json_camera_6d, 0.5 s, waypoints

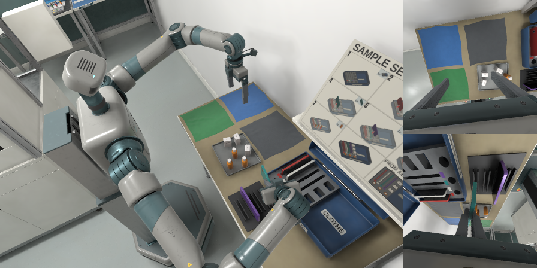R 272 195 979, -2 -5 100, -96 27 0, 9. L 177 -201 1175, 18 62 77, 40 67 -63, 128. Base. Camera 1078, -18 -62 -77
{"right": {"position": [0.272, 0.195, 0.979], "rotation": [0.270, 0.961, 0.052, -0.963, 0.271, -0.001], "gripper": 0.009}, "left": {"position": [0.177, -0.201, 1.175], "rotation": [0.900, -0.416, 0.128, 0.398, 0.669, -0.628], "gripper": 0.128}, "base": [0.000, 0.000, 0.000]}

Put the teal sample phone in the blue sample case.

{"right": {"position": [0.290, 0.189, 0.981], "rotation": [0.038, 0.996, 0.082, -0.978, 0.020, 0.209], "gripper": 0.000}, "left": {"position": [0.177, -0.201, 1.176], "rotation": [0.900, -0.417, 0.127, 0.398, 0.669, -0.628], "gripper": 0.128}, "base": [0.000, 0.000, 0.000]}
